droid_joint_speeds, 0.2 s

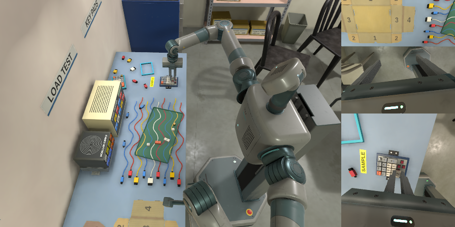R joints 64 94 -69 113 -91 85 -62, 406 -587 53, 0 0 -100, -99 14 0, 16. L joints 115 65 -85 125 -65 106 -115, 430 335 273, 0 0 -100, 0 -100 0, 128. Torso joints 697. Base. Camera 512 476 1119, -5 -58 -81, -100 10 -1

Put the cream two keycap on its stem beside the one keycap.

[-0.05, -0.01, -0.05, -0.01, -0.04, -0.09, 0.00, 0.90, 0.00, 0.00, 0.00, 0.00, 0.00, 0.00, 0.00, 0.00, 0.000, 0.000, 0.000, 0.00]
